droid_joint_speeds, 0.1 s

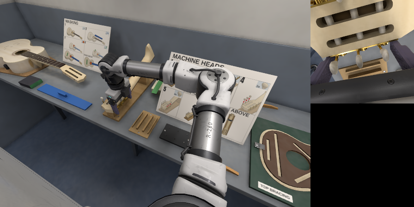R joints 1 100 -93 98 -86 86 7, 612 391 924, 10 0 -99, 99 0 10, 97. Torso joints 622. Camera 243 36 1416, 63 31 -71, 45 -90 0

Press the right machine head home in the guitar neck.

[0.00, 0.00, 0.00, 0.00, 0.00, 0.00, 0.00, 0.12, 0.000]
